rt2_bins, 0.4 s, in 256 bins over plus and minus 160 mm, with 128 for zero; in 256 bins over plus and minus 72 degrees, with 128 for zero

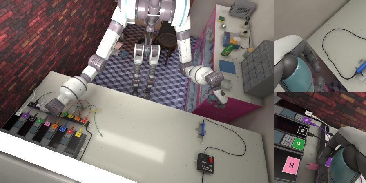R 732 -733 81, 8 -9 -99, -47 -88 4, 0, tips 22 50 134, 29 65 136, 9 56 79. L 621 483 201, 0 1 -100, -50 -87 -1, 3, tips 24 -41 133, 27 -75 135, 9 -55 93. Base. Camera 1072 -109 1102, -50 2 -86, -4 100 5

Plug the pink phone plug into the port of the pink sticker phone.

0 128 128 135 108 136 135 255 128 128 127 128 128 128 128 128 128 128 128 128 128 128 128 249 128 128 128 128 128 128 128 128 128 128 128 128
